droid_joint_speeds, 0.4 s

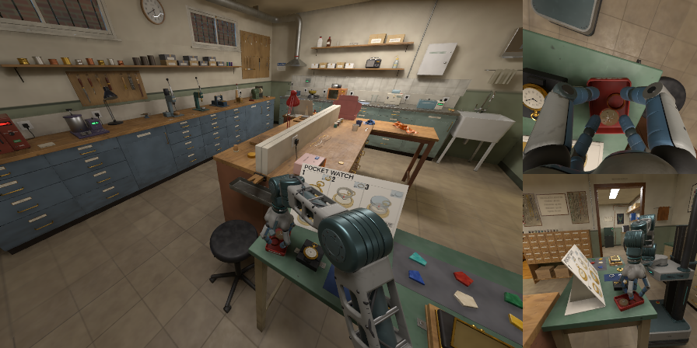R joints -29 -31 30 81 0 70 -4, 428 464 58, 0 0 -100, 44 90 0, 55, tips 0 -37 158, 37 0 158, 0 37 158, -37 0 158. Torso joints 543. Base. Camera 10 219 658, 67 53 -52, 62 -78 0

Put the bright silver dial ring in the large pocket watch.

[0.03, 0.01, -0.12, -0.01, 0.00, 0.14, -0.04, 0.66, 0.000, 0.000, 0.000, 0.000, 0.000, 0.000, 0.000, 0.000, 0.000, 0.000, 0.000, 0.000, 0.000, 0.000, 0.000, 0.000]
